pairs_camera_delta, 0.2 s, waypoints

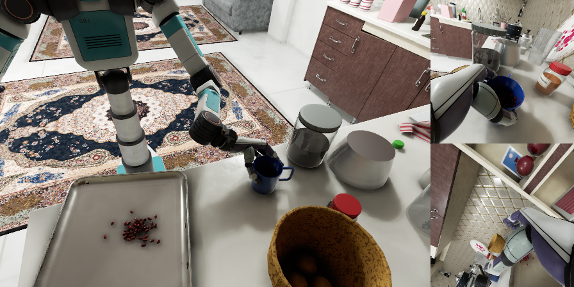R -451 -71 467, 99 -13 2, 11 72 -68, 93, tips 15 -10 122, 21 103 119, 4 105 123, -13 105 119, -28 101 98. L 150 82 693, 46 89 3, -78 42 -46, 76, tips 17 -4 123, 21 -99 121, 4 -90 123, -13 -87 119, -28 -88 105. Camera 595, 4 -72 -69

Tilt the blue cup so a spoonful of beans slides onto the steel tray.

R: position x=+0 y=+0 z=+0 rotation rx=+0.0 ry=+0.1 rz=+0.1 | L: position x=+1 y=+1 z=+1 rotation rx=+0.0 ry=+0.0 rz=+0.1 grip=-1 thumb thumb_x=+0 thumb_y=-1 thumb_z=-1 index index_x=+0 index_y=+1 index_z=+0 middle middle_x=+0 middle_y=-1 middle_z=+0 ring ring_x=+0 ring_y=-1 ring_z=+0 little little_x=+0 little_y=-1 little_z=+0
